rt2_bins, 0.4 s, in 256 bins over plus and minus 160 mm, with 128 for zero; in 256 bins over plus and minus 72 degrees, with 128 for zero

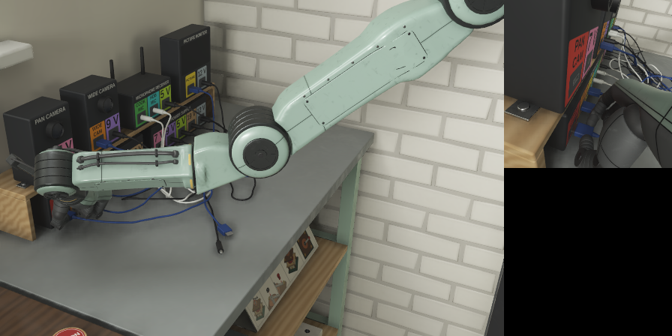R 755 190 19, 42 -4 -91, -3 -100 4, 6, tips 23 38 129, 24 72 131, 8 54 76, -14 51 68. Base. Camera -47 1004 707, 39 -80 -46, -90 -45 2

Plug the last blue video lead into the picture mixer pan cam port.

0 132 128 128 128 128 128 255 128 128 128 128 128 128 128 128 128 128 128 128 128 128 128
